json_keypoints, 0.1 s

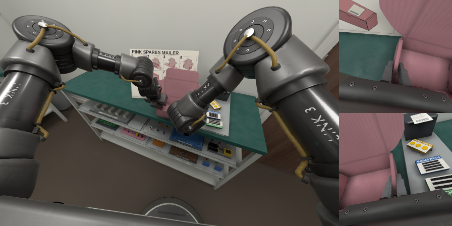R 575 -77 44, 81 -15 -57, -18 -98 0, 8. L 619 116 45, 48 -9 -87, -17 -99 1, 16. Base. Head 6 46. Camera 130 9 485, 70 7 -71, 11 -99 0
{"right": {"points": [478.2, -59.8, 113.0, 577.5, -63.5, 44.4, 572.4, -91.4, 44.4]}, "left": {"points": [561.5, 126.9, 149.5, 615.6, 98.5, 44.7, 621.8, 134.3, 44.5]}, "base": [0.0, 0.0, 0.000], "head": [0.107, 0.796]}

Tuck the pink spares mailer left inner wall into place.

{"right": {"points": [478.3, -60.0, 112.3, 577.1, -67.8, 43.9, 573.6, -87.5, 44.0]}, "left": {"points": [570.2, 126.3, 153.1, 617.3, 99.3, 44.5, 623.4, 135.0, 44.3]}, "base": [0.1, 0.0, 0.000]}
